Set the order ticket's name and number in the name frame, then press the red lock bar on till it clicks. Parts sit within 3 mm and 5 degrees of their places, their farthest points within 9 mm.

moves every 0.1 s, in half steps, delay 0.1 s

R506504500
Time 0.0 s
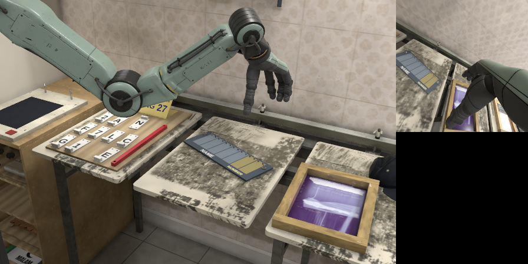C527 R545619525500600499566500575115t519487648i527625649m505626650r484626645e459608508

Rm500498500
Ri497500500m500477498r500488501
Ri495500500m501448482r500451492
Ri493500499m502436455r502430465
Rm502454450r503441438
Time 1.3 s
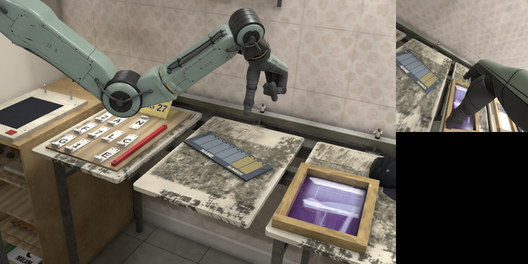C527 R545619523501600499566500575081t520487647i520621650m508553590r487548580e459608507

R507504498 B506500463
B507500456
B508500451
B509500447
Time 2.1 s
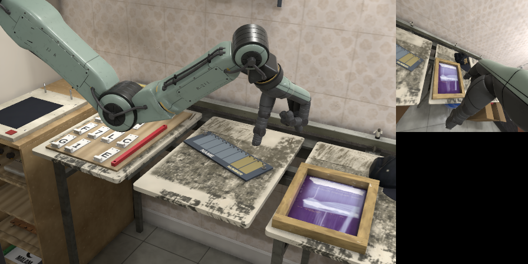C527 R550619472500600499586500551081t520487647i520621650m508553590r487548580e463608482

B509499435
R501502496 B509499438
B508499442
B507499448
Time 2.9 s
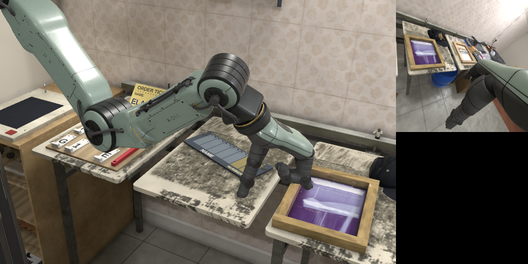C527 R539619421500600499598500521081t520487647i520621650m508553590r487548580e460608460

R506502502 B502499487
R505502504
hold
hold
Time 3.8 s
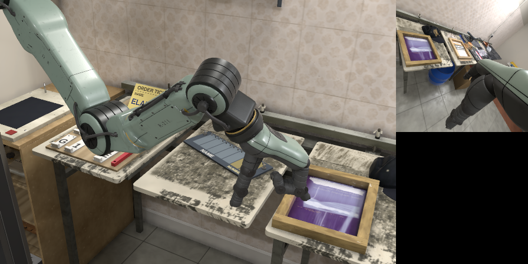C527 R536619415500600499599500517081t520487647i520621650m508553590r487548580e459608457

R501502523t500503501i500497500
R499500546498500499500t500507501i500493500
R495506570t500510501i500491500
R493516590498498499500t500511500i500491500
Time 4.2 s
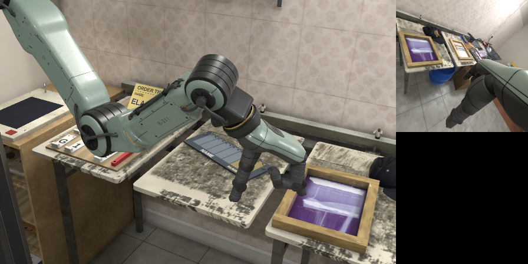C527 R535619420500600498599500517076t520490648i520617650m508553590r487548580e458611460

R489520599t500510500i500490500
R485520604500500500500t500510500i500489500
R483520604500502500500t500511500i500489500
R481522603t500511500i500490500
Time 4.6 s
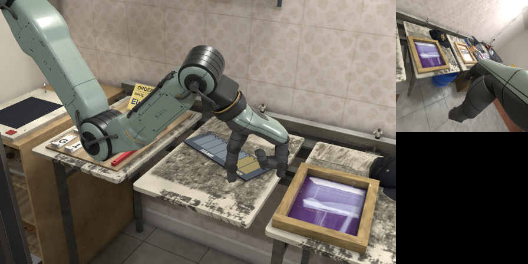C527 R531622445501600496599499517053t520505649i520602650m508553590r487548580e452624477

R479522602499500502500t500511500i500490500
R479522602t500510500i500489500
R477520602500500500500t500510500i500489500
R473520601t500510500i501489500
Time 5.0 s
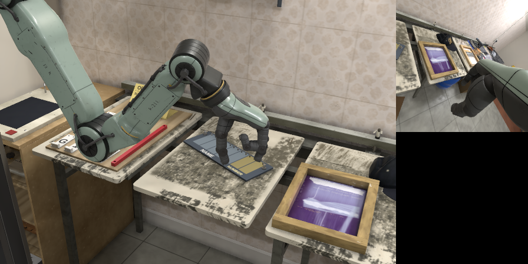C527 R525626468501600495599500517033t520518649i520589650m508553590r487548580e444631490

R471522600500498500500t500510500i501489500
R471522600t500510500i500495500
R470522599500498500500t500510500i500495500
R468522599t500503499i500494499m500500499r500500499
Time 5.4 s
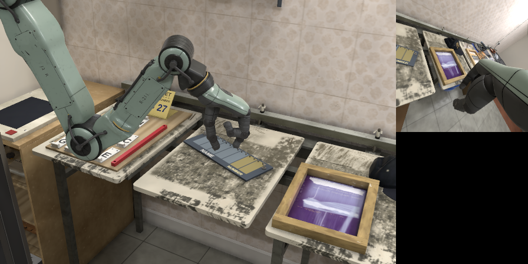C527 R519630488502600494599499517017t520529649i521578650m508553590r487548580e436636499

R464522596500498500500t501516495i503479494m500500497r500500497
R462522595t500501500i500499500m500499500r499500500
R460524597500496500500t500502500i500500501m500500501r500500501
R458524596500496500500t501511497i501493497m500500498r500500499
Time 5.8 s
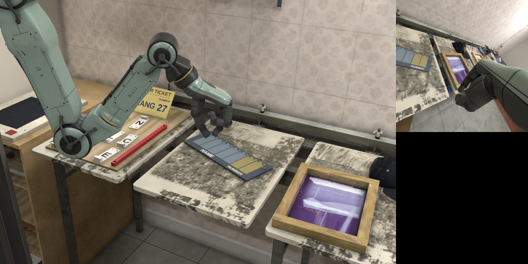C527 R510634510503600492598499518000t520541646i523565647m508552588r487548578e424640508

R455524593500494500500t499498501i499505501m500500501r500500501
R453526590500494500500t499496502m500500501
R453526586500494500500
R452524582500492500500
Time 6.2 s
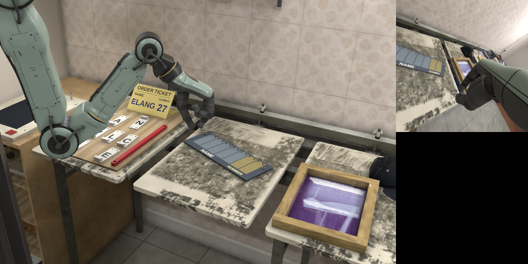C527 R497639533504600491597498522005t519538648i521573650m508552590r486548580e409642511

R449524578500490500500
R447528576500490500500
R444530573500490500500
R440530572498488499500
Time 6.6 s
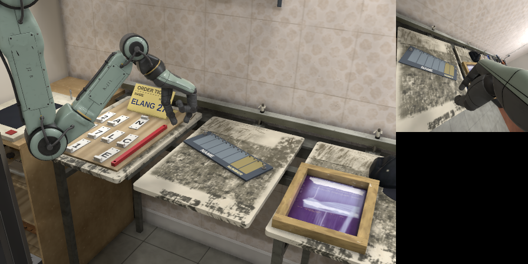C527 R487643548505599490596498528008t519537649i521575650m508553590r486548580e403642509

R437530569499486498500
R434532564501484498500
R430532558500484500500
R425534552500482500500
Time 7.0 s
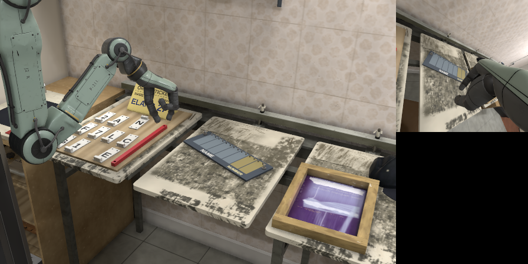C527 R470650565509599489592496539008t519537649i521575650m508553590r486548580e396641500

R423538547500478500500
R421538541500476500500
R419540534500476500500
R418542523500474500500
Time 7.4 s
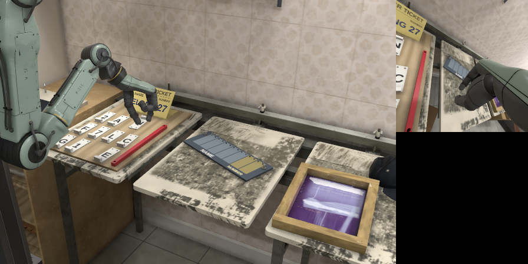C527 R454656574512599489586496552008t519537649i521575650m508553590r486548580e394640492

R416544514500472500500
R417546504499470502500
R420548496498470501500
R423550491498472499500
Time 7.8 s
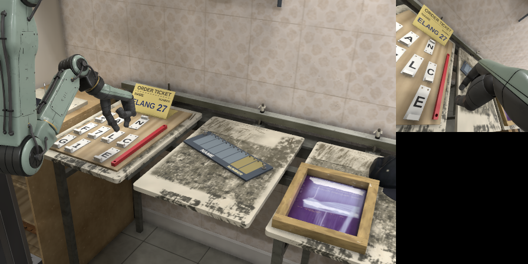C527 R435665577515598491573495568008t519537649i521575650m508553590r486548580e397637478

R429554485500472500500
R442556484499474502500
R462550486499482502500
R481540492499490502500
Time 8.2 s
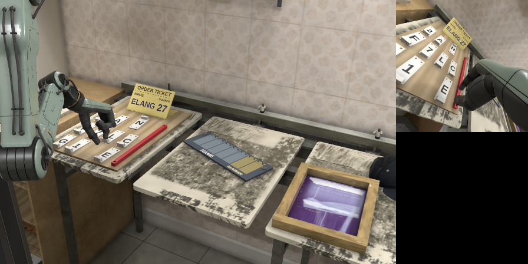C527 R418676574518598494558494582008t519537649i521575650m508553590r486548580e407632466

R496522499
hold
R508504502
hold
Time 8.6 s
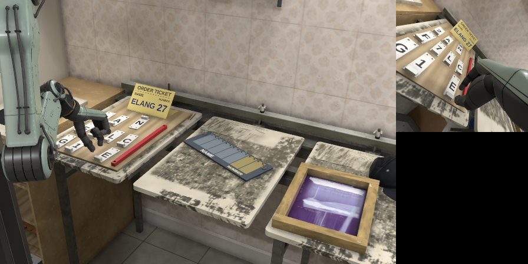C527 R415680573518598495554494584008t519537649i521575650m508553590r486548580e409631464

R506508502
R505518504499498502500
R505528506
R505536506499498502500
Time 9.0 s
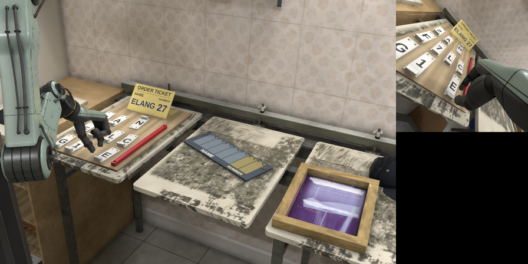C527 R415682573518598495554495584008t519537649i521575650m508553590r486548580e409631463

R505536506499498502500
R505534504499498502500
R506530502t500502500i500499500
R508524502
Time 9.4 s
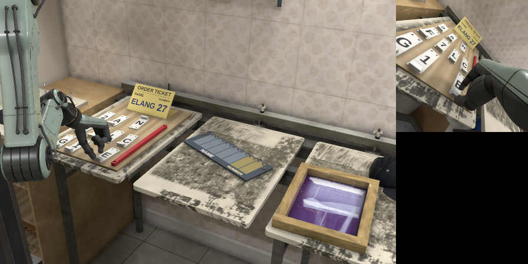C527 R415689573517598495553495585008t519537649i521575650m508553590r486548580e409631464

R508516502
R506510502
hold
R506504502
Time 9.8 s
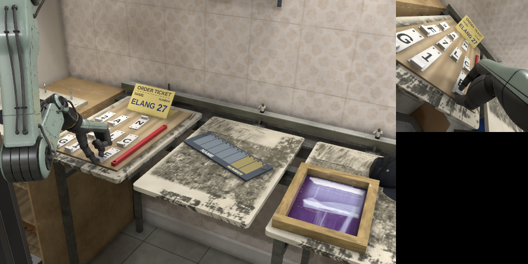C527 R415692574517598495553495585005t519539649i521574650m508553590r486548580e409631464

Rt500504500i500497500
Rt500506500i500495500
Rt500506500
Rt500501500i501494500
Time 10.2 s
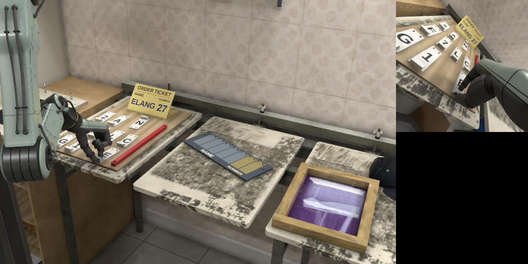C527 R415692574517598495553495585000t519542649i521571651m508553590r486548580e409631464

Rt500503499i500497499
Rt501507498i501494498m500500498r500500498
Rt501510497i501493497m500499496r500500496
hold
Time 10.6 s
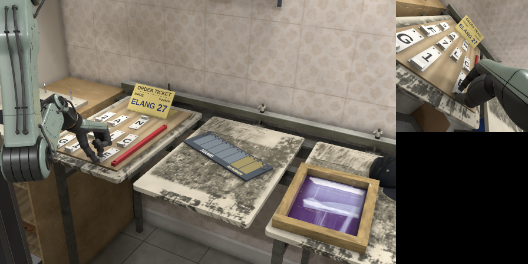C527 R415692574517598495553495585000t519542649i521569650m508553589r486548579e409631464

Rm500500496r500500496
R506502502m500500496r500500497
R506498502m500500496r500500497
R506488502i501492498m500500496r500501497
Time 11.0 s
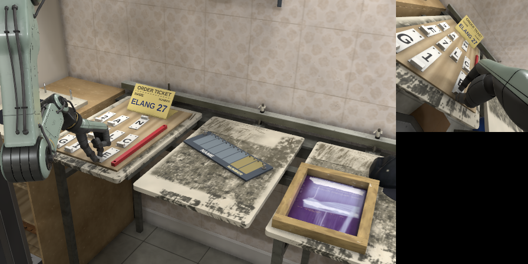C527 R415691573517598495553495585000t519543649i521570650m508552583r486549574e409631464

R508478502
R508472502m500500496r500501497
R506476502
R506490502m500501497r500501497
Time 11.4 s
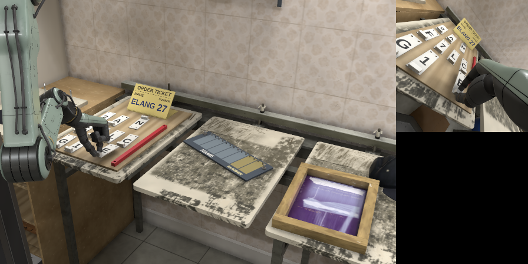C527 R415686573517598495553495585000t519544649i521570651m508552579r486550571e408631463

hold
hold
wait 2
R508506502
hold
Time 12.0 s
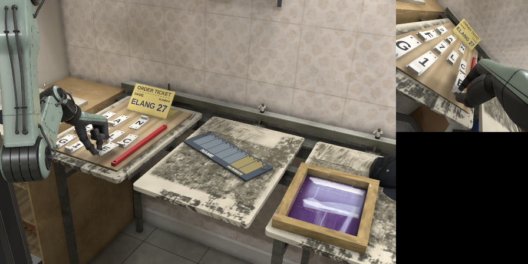C527 R415685573517598495553495585000t519544649i521570651m508553577r486551568e408631464

hold
R508504502
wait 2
R517494507
R531480516500502500500
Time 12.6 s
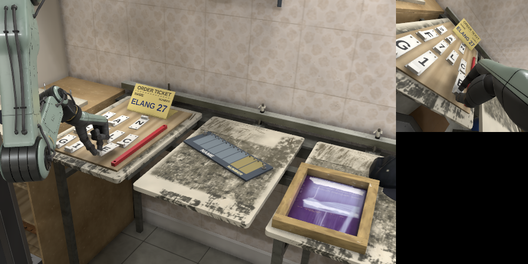C527 R415685574517598495553495585000t519544649i521570651m508553577r486551568e408631464

R549476525500506500500
R563480532500508500500
R572484539500510500500
R583484544501514498500
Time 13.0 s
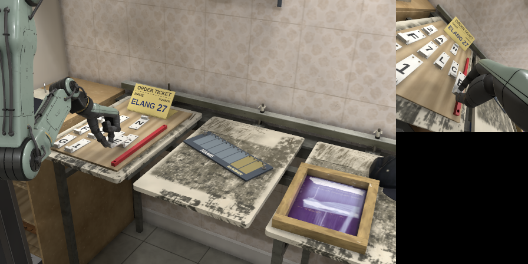C527 R426680579517598495557494582000t519544649i521570651m508553577r486551568e400634469

R588488546501518498500
R591494545501522496500
R594500541503522497500
R596510536503520497500
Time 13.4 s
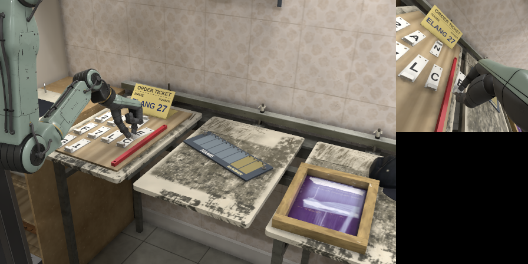C527 R445676589517598494568492573000t519544649i521570651m508553577r486551568e396639486

R595516531501516496500
R596518529501510496500t502507498r500501500
R596518529501508496500
R595520531501508496500
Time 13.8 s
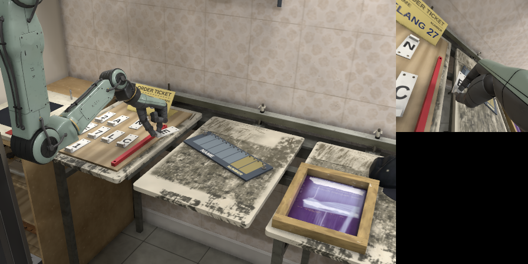C527 R466679596517598494576491565000t519543649i521570651m508553577r486551568e399642502

R595520531499506496500
R595522531501504498500
R589524531501504498500
R580526527501504498500
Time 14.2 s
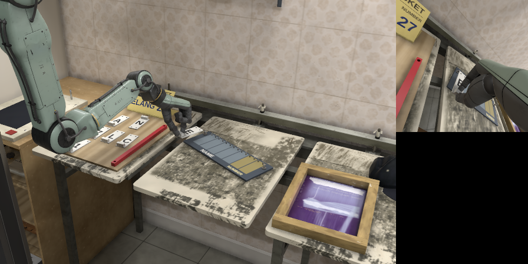C527 R487682603518598493579490561000t519543649i521570650m508553577r486551568e408641516

R563526521
R543526515
R524522511501500496500
hold
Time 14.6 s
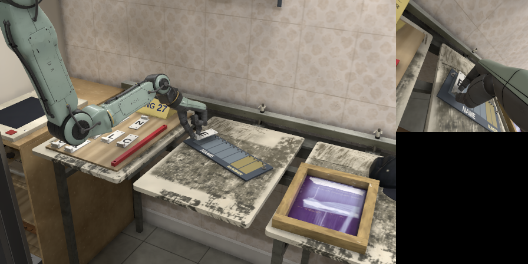C527 R500687607518598493579489560000t519543649i521570650m508553577r486551568e416640524

Rt501507498
R502506501500500500500
Rt499497501i499503501m500499513r500497511
Rt499492501i499508501r501495509
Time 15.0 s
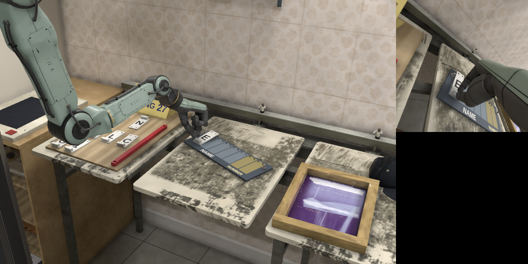C527 R500687607519598493579488560000t520548648i522565649m508553580r486550571e417640525

Rt499489501i498511501r500498508
Ri499508500r500500503
hold
hold
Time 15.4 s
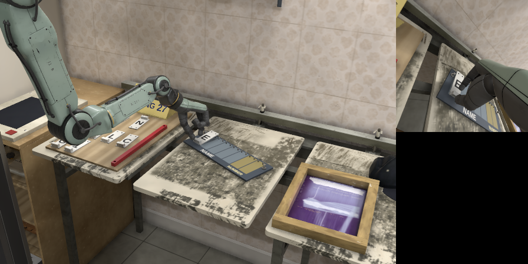C527 R500687607519598493579488560007t519538649i521574650m508552590r487548579e417640525

hold
R502506501503498503500
R504510499509494505500
R507512498513488506500
R507514496514486509500
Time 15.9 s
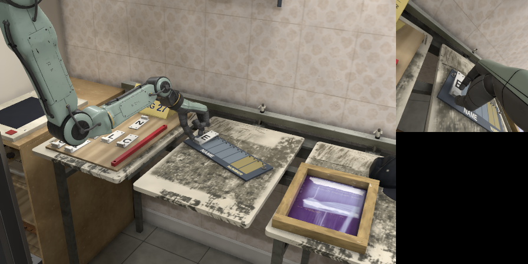C527 R500688607517598498578488562008t519537649i521575650m508552590r487548579e416640523

R507514496514488509500
R507514496513490506500
R507514498510492503500i500501500
R504518499t500504499i500497499m500500499r500500499
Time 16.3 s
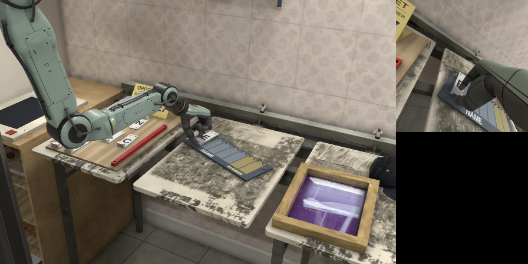C527 R501690607512599508573485567008t519537649i521575650m508552590r487548579e416640521

R502518501502498501500t500501500i500500501m499500500r500500501
R504512501t501501500i500501500
Rt501504499i501497499m500500498r500501499
Rt501500500i500499500m501500500r500501500
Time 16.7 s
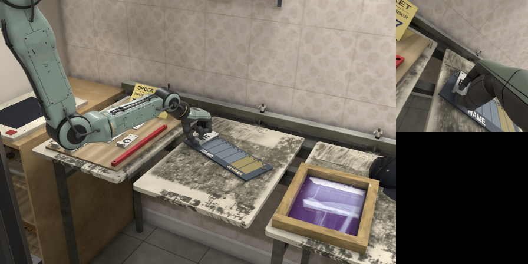C527 R501692606511599511572484568006t520539648i521574650m507552590r486548580e416640520

Rt500503499i500496499m500500498r500500498
Rt499498501i499503501m500500501r500500501
Rt500502501i500499501
Rt500502501i500499501r500500501
Rt500504500i500496500
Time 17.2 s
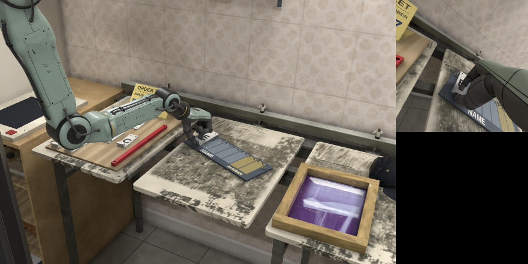C527 R501692606511599511572484568004t520540649i521573650m508552589r486549579e416640520

Ri501494500
Rt500501500i500498500
Rt500505499i501496499m500500499r500500499
Rt501508497i501494497m500500496r500500496
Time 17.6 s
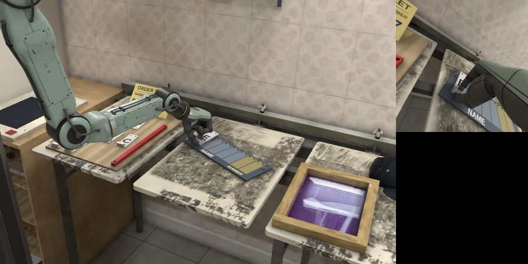C527 R501692606512599511572484568001t520542649i521570651m508553589r486549580e416640520

hold
Rt500509498i501492498m500500496r500500496
R502504501t500508498m500500496r500500497
R502500501m500500496r500500497
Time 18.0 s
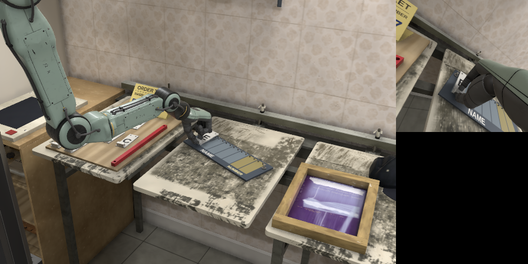C527 R501692606512599511572484568000t520543649i521570650m508553585r487549575e416640520

R503496503m500500496r500501497
R503492503499502502500
R501492504496508505500t501508498m500500496r500501497
R501492504494514506500
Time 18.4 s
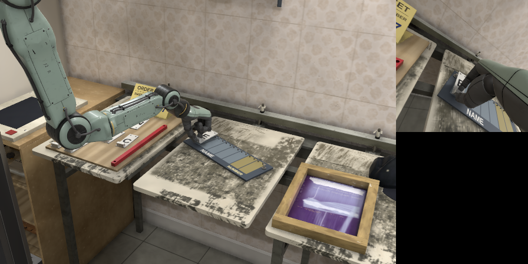C527 R501689607510599510574486566000t519544649i521570651m508553580r486550571e417640521

R501492504494514505500m500501497r500501497
R501494504497510503500
R501500502
hold
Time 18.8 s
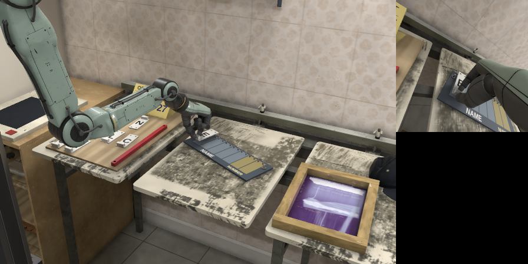C527 R500687607508599507579489560000t519544649i521570651m508554577r486551568e417640523

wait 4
R503506503
hold
hold
hold
R502510501500506500500t502507498r500501500
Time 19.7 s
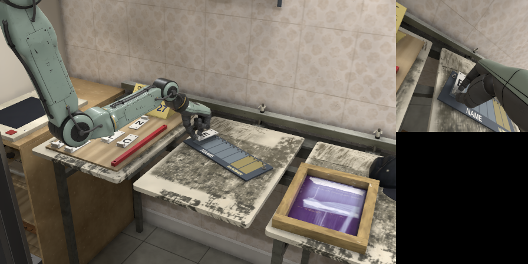C527 R500688607508599507579490560000t519544649i521570651m508554577r486551568e418640523

R502514501502508501500
R502514501502506501500
R504510501500502500500
R502512501
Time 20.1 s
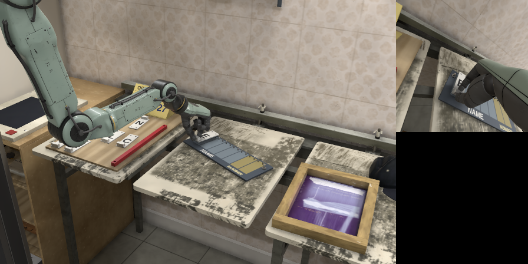C527 R500689607508599507582489557000t520543649i521570651m508554577r486552568e417640523

R502512501
R502514501
R504514501
R504514501
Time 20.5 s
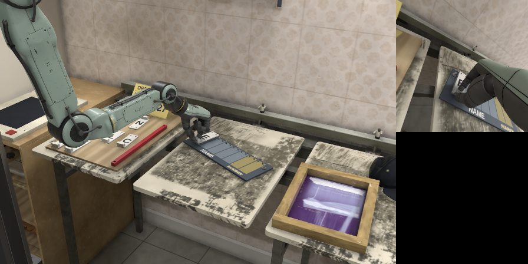C527 R500690607508599507581489557000t520543649i521570651m508554577r486552568e417640522

R503514503
hold
R502510501
hold
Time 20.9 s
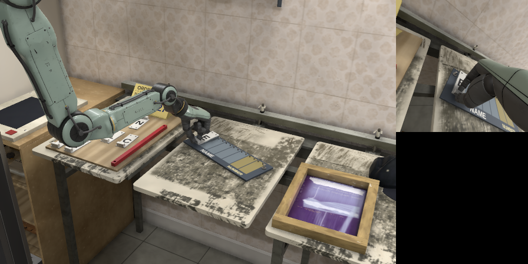C527 R500692607509599507581488557000t520542649i522569650m508554577r486552568e417640522

hold
R505498504491498510500
R507488504486496517500
R509494505490496512500
R505508504
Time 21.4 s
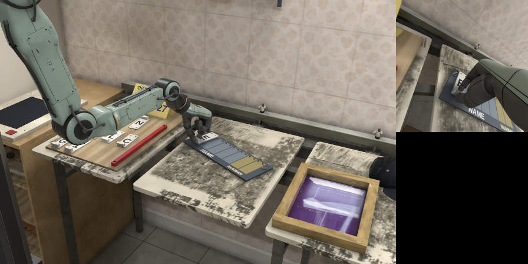C527 R501690607503600502581496558000t520543649i521569651m508554577r486552568e420639525

R501512502
R502512501
R502514501
R503514503
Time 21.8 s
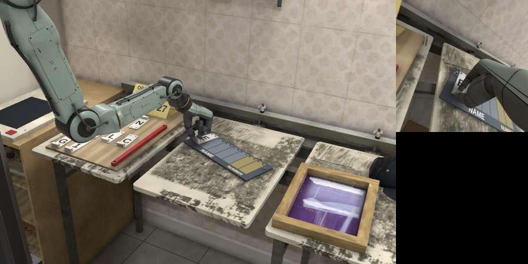C527 R501691607501600501581499559000t520543649i521569651m508554577r486552568e421639526

R503510503
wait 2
Rt501504499i500497499
Rt500499500i500500501
Ri500501500
R502510501
Rt500499500i500502499
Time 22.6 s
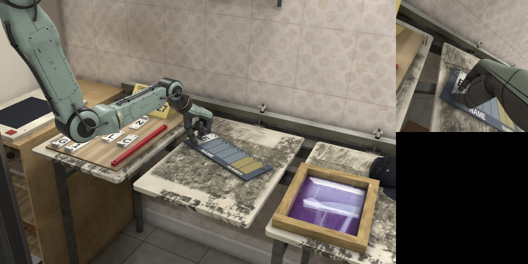C527 R501692607502600501581498559002t519541649i521570651m508554577r486552568e421639526

hold
Rt500495500i499506500m500500501r500500501
Rt500496500i499507500m500498504r500498505
Rt500498499i499507500m500499504r500499506
